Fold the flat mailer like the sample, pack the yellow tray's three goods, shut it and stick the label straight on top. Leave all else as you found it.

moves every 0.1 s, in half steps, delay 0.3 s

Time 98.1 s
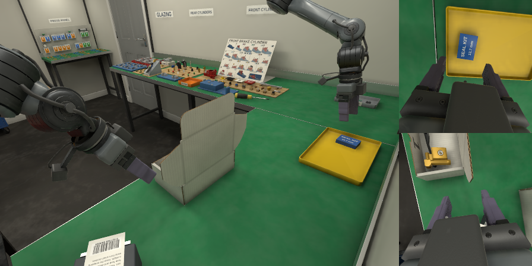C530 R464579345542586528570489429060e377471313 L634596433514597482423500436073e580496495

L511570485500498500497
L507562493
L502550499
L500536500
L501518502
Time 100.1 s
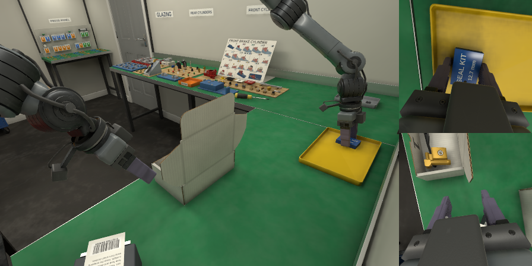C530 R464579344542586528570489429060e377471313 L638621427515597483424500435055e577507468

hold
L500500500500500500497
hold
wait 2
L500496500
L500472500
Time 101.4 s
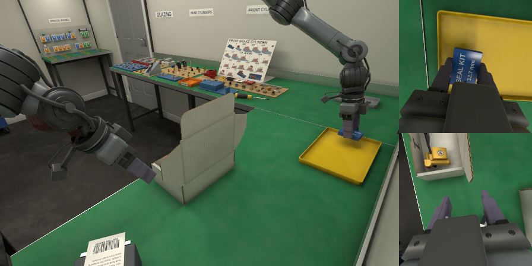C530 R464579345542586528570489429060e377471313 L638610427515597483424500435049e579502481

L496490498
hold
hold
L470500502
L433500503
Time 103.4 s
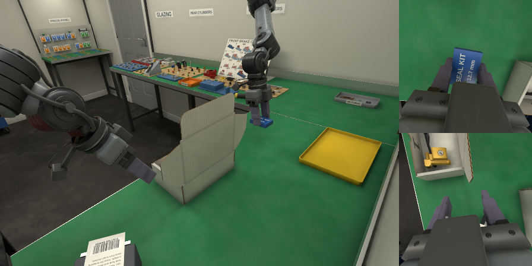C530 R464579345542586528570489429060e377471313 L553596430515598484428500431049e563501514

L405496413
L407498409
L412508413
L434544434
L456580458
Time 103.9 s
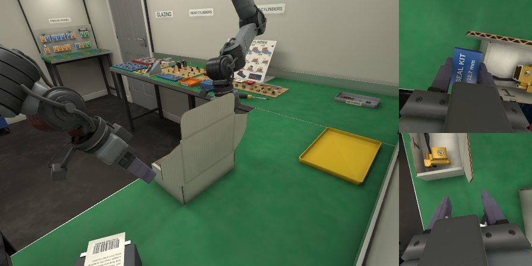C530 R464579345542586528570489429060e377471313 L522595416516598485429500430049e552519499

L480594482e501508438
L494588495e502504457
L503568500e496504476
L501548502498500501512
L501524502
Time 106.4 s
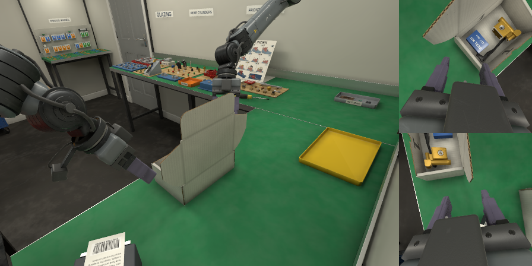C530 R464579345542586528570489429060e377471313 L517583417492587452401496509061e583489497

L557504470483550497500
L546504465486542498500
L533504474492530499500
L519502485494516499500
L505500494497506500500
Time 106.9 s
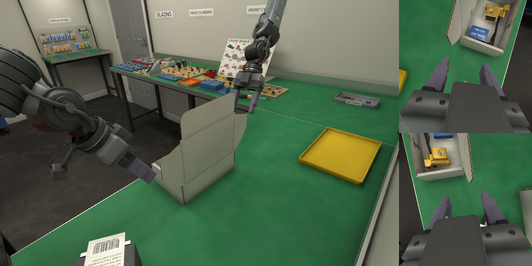C530 R464579345542586528570489429060e377471313 L534580422467578447420507560061e585474506

hold
hold
L499502498
R500502500 Le503498491
Re506496498 L500502500e504492488
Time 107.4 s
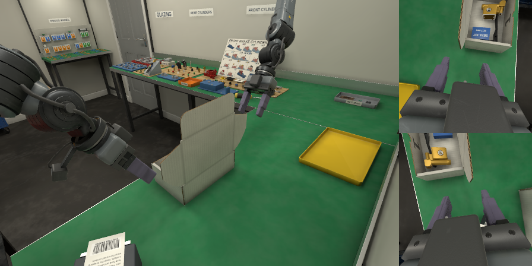C530 R464579345542586528570489429060e377471313 L538581418460576449430510571061e587474503

R500502500e509492499 Le502490486
Re508492501 Le500488486
R500500500e507492503 L500500500e500488486
Re506494501 L500500500e500490490
R500500500 Le501494494
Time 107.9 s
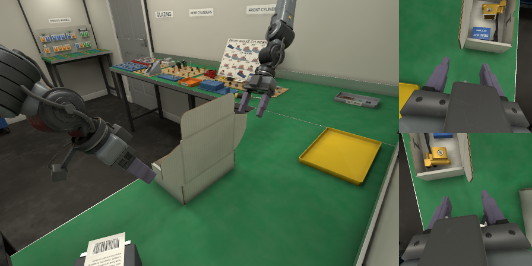C530 R464579345542586529570489429060e378470313 L538581418460576449430510571061e588472501

hold
hold
R502500503 L498498497
R518498522 L488498486500502500500
R533498540502502499475 L478498472
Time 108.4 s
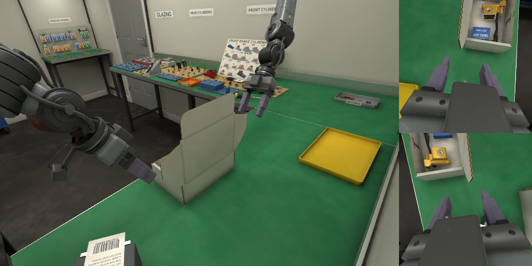C530 R464579344542586528570489429060e380469314 L538581418460576449430510571061e588470498

R539498541 L470498465500502500500
R536500531501502502460 L468498464500502500474
R522500514500500500460 L473498468
R506498505500502500460 L483500475500500500460
R493500507502518499460 L489500488500500500460
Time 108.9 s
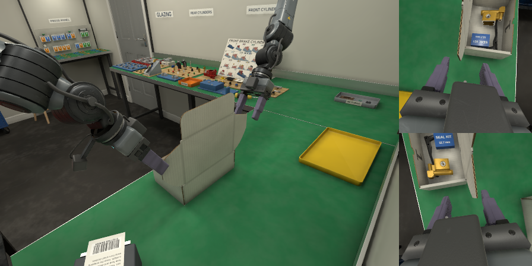C530 R471579352543586529569490428060e382474314 L533581412459576450431510572061e588473494

R489502512502536496463 L496500498500498500460
R488504521502546496500 L493500507498482501460
R488504521502550496500 L486502512497464502463
R490502524504550495500 L481504515495454503500
R492502523503552493500 L479502512494450502500e472532529
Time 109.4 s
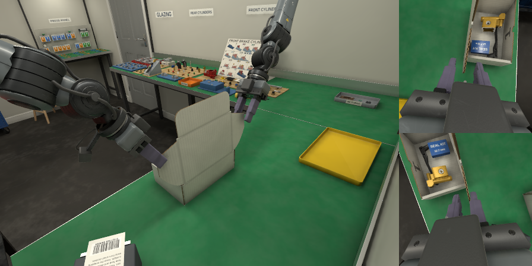C530 R472579355547585523558490419020e381476316 L530580407459576450431510571037e588476490

R496502522503552493500 L478502510494450502500
R496502522504552495500 L477502509495448503500
R499504523504552495500 L475504506495448503500
R502504523504552495500 L473504504493448505500
R504504524503550493500 L474504501493448505500
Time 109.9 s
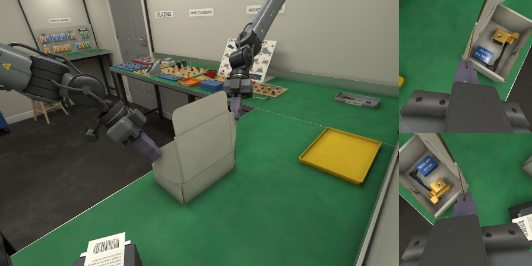C530 R469580361557582497509491401002e376481324 L524581411485573433406511532002e581484498

R506504523503550493500 L474502498493450505500e429578486
R506504523504550492500 L475502496493450505500e421576482
R508504521503550491500 L475502493493450505500e401574491
R509504523502550489500 L474502491493450505500e381566505
R507508524498546487500e515544616 L473504492491450504500e369556508
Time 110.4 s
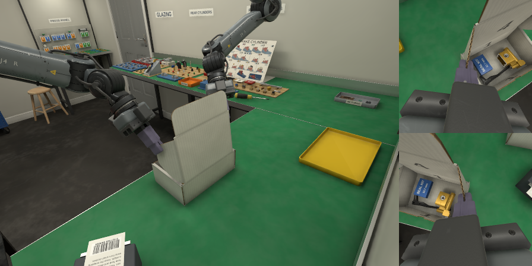C530 R470580367554579472459495409002e375499343 L517582411518569430402508483002e565503498

R499518527487534478500e500522619 L474504491491450504500e364544505
R488528528474522467500e495506611 L475506493487454502500e366530501
R482538527468510464500e501502599 L474516501478464493500e379514504
R481546525465502468500e516504593 L475524513469476483500e386504504
R486546522472500473500e528508583 L479532519466490475500e397498496
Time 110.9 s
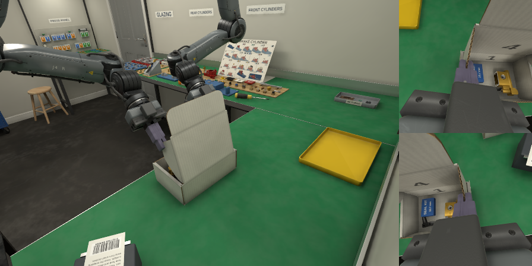C530 R471583374550569447426501433002e378511372 L511583409550563440421503438003e531520498

R489540515479500480500e535510568 L484534519466496472500e399496481
R493526507491500491500e523506540 L488532514469500473500e397494460
R497512500500500500500 L488528511474500477500e397492440
L489518505484500484500e428494450
L494506502e469498473
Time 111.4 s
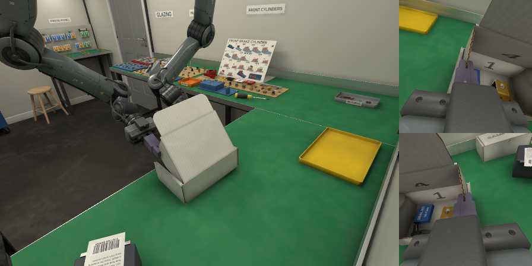C530 R467591379563534431425503434002e383513396 L506590412568534435431498427002e499522496

hold
R500500503
R500500503503500500520 L500502500499500498500
hold
hold
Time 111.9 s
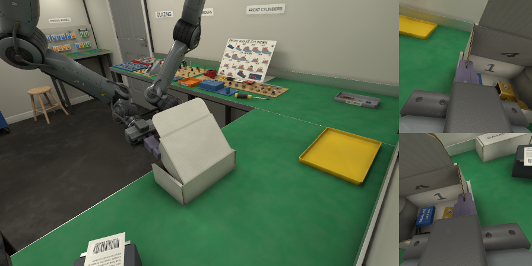C530 R466592379563533430425503434002e384513398 L504594414570518431431497428002e485521488

hold
hold
hold
R497500502
R481486515e481482515
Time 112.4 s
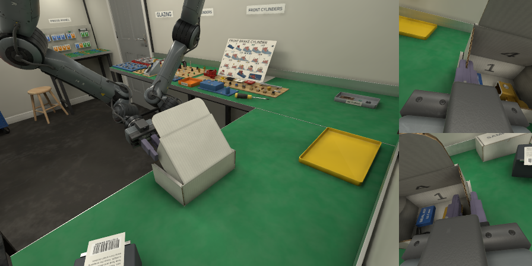C530 R466592379563534430425503434022e384513398 L504595414571517431431497428002e485521487

R465470530501498502500e460462530
R464452518496492512500e440452505
R474436494489482522500
R487434478484472533500
R492438474481468540538
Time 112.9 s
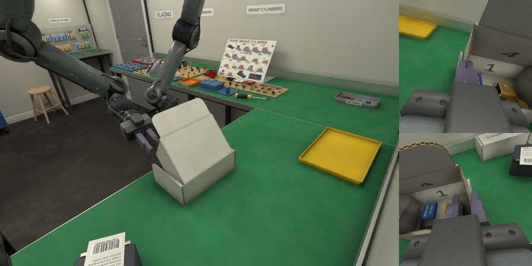C530 R463589383564535431426503433022e380509401 L504595414571517431431497428002e485521487

R493440473481466543500
R493442473481466543500
R494442470480466541500
R496442473480466541500
R509444481481466543500
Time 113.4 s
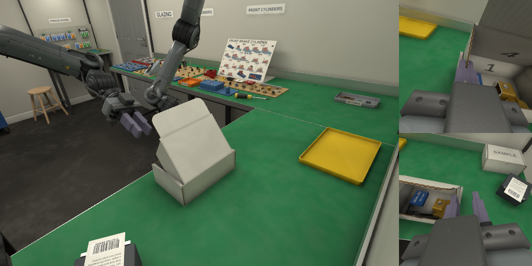C530 R458570377566549443453468418034e363497383 L504595414571517431431497428002e485521487

R526450492481466543500
R543468509480466541500
R555484523481466543500
R559494532481466543500 L500500500
R558498538480466541500e559556620
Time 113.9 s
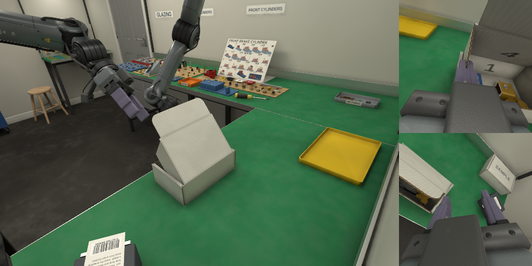C530 R461556373560566454499443418060e358490369 L504595414571517431431497428002e485521487

R551506542481466543500e566538644
R548510544483468539500e572514655
R546510546488480525500e568506621
R544512545495492511500e555508572
R521520537501498504500
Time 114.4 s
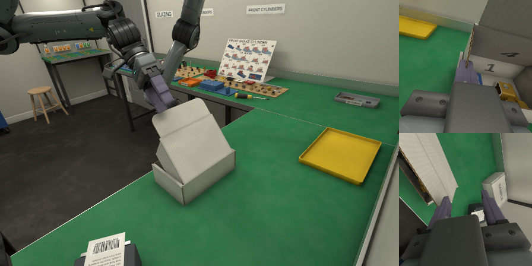C530 R475555381546578458544439434060e371503398 L504595414571517431431497428002e485521486

R492532530505500504500
R479540522509500506500
R481548518511500509500
R488554511511500512500
R493556505511500512500
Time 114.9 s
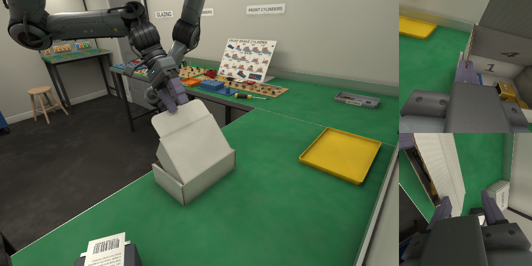C530 R481561393539583460557444440059e382504416 L504595414571517431431497428002e485521487

R500554497511500509500
R507552493507500507500
R512546486503500505500
R514536485
R509520489
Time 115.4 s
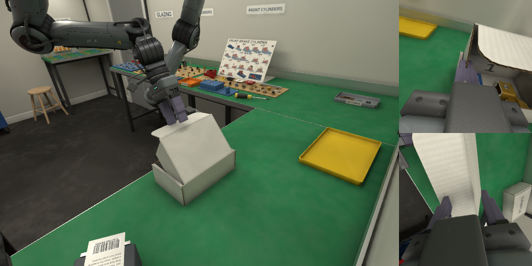C530 R479574395531590468562456435059e384506415 L504595414571517431431497428002e485521486

hold
R497494502
R492486506
R493490505
hold
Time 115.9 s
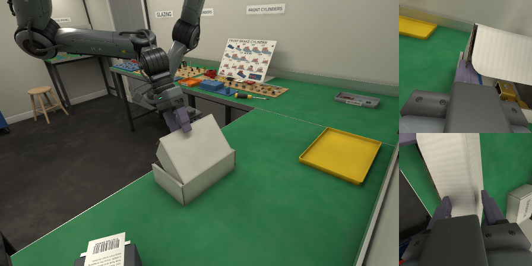C530 R482581393529591470563458434060e388510412 L504595414571517431431497428002e485521487

hold
L500500500500500500520
hold
hold
hold
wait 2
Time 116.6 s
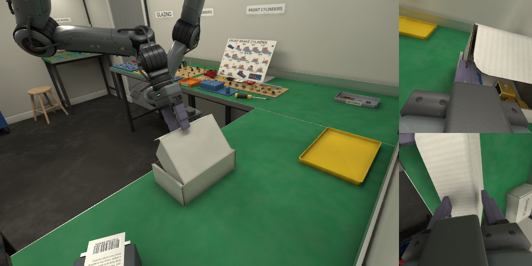C530 R481579394529591470563458434060e387509413 L504595414571517431431497428002e485521487

L497498502
L478494520
L459490543
L483488553508508504500e515482577
L523490550516516509500e581484619
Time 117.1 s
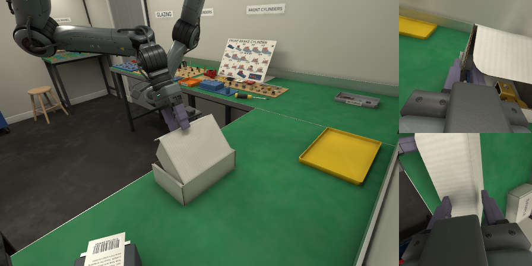C530 R481579394529591470563458434060e387509413 L503594414571517431431497428022e485521487

L550490548520520511500e606476621
L554488528522524514500e622464608
L558486513526528516500e638458589
L569486498531532517500
L573490478534536520500
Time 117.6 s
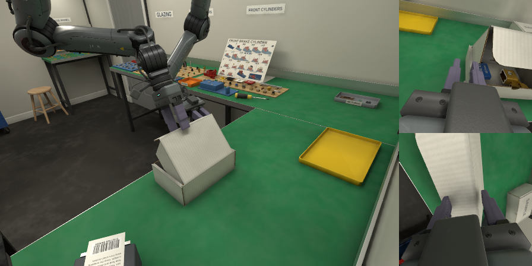C530 R480579394529591470563458434060e387509413 L504592427563528427424500435022e495515508

L572496460536540524500
L569506445538540522500
L560514439537538521538
L548518440534536520500
L548520440531534517500
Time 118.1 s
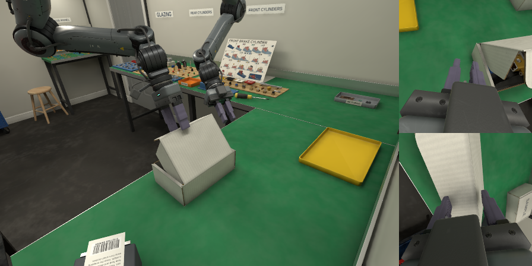C530 R480579394529591470563458434060e387509413 L524590423526563427406499466022e536502524

L551522437530540508500
L551522430529548499500
L535524422528550495500
L512528416527550493500
L477530418527550493500e513544352
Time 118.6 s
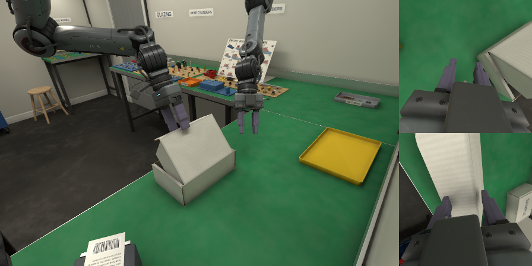C530 R480579394529591470563458434060e387509413 L538595406494585447400494501043e560499511

L449528423527548493500
L431526426521538495500
L424526426515526497500
L424526436508514497500
R502504499 L429522447
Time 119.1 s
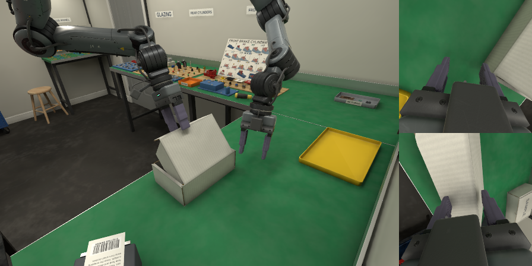C530 R481579394529591470563458434060e387509413 L534602385482595476411495545060e566509475

R502518499 L441516478
R502532499 L457508498
R502536499 L480504507
R502538499
R505538497
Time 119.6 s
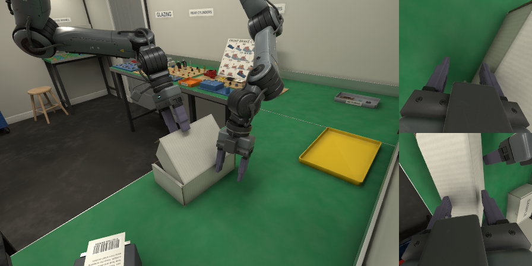C530 R481582394529591470563458434060e387509413 L515608372482597482415494553060e555516453

R502538496
R502538499
R498538501
R495536503
R493530505
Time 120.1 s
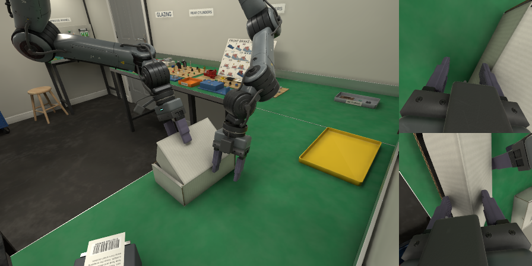C530 R481592394529591470563458434060e388511410 L514608373482597482415494552060e553517453

R497520502
R499508498
hold
hold
R498502504506500505503
